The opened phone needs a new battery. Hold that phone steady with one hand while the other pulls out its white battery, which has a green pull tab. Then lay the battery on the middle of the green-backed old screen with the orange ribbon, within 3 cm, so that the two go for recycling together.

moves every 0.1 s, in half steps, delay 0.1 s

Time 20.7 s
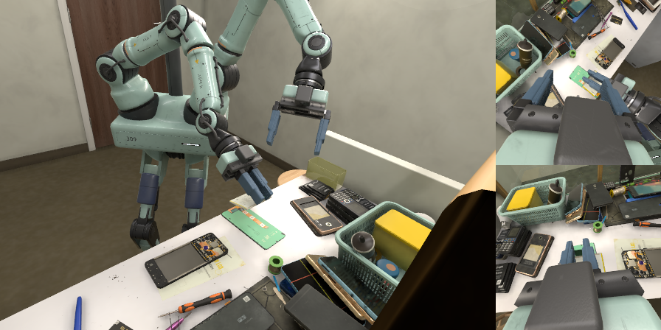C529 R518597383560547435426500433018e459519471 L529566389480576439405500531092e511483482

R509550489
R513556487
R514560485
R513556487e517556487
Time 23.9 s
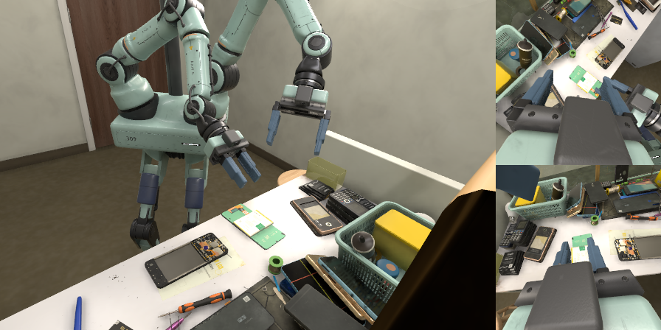C529 R509591392560547435426500433034e456509479 L529566389480576439405500531092e511482482

hold
hold
hold
hold
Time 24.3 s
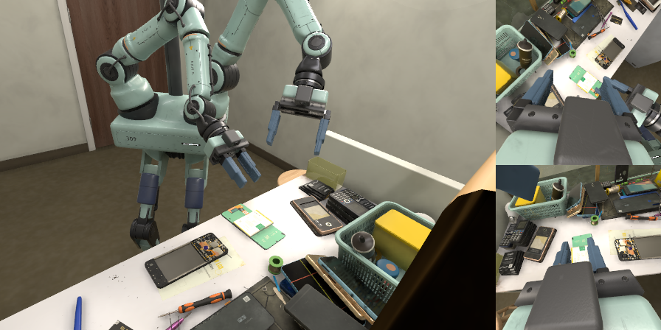C529 R509591392560547435426500433034e456509479 L529566389480576439405500531092e511482482

hold
hold
hold
hold
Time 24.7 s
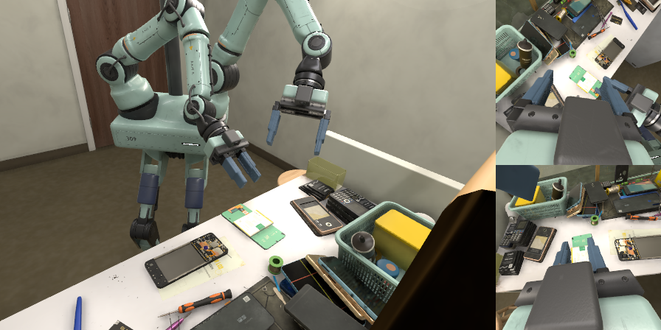C529 R509591392560547435426500433034e456509479 L529566389480576439405500531092e511482482

hold
hold
hold
hold
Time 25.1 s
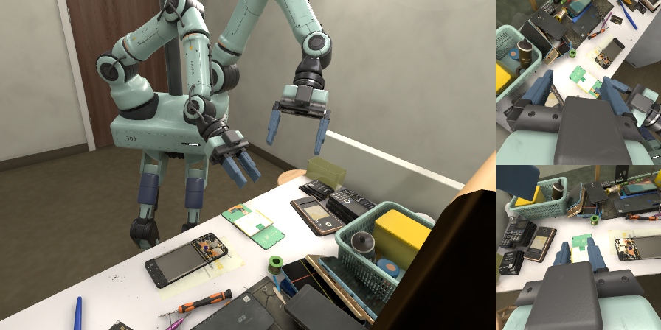C529 R509591392560547435426500433034e456509479 L529566389480576439405500531092e511482482

done
